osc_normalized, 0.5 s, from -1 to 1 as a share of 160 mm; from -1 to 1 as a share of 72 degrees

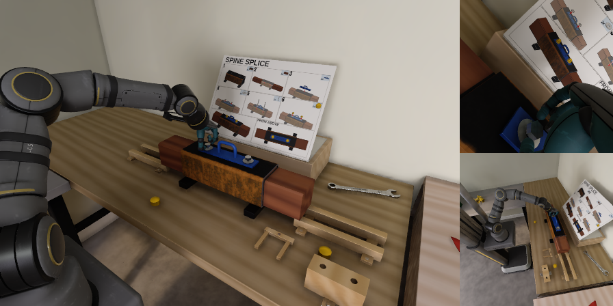R 597 71 953, 0 0 -100, 100 0 0, 17, tips 14 19 91, 14 60 91, 5 37 59. Base. Camera 18 -418 1348, 72 50 -48, 57 -82 -2

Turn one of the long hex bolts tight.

[0.003, -0.001, 0.091, 0.000, 0.000, 0.000, 0.62, 0.000, 0.000, 0.000, 0.000, 0.000, 0.000, 0.000, -0.001, 0.006, 0.000, 0.000, 0.000]
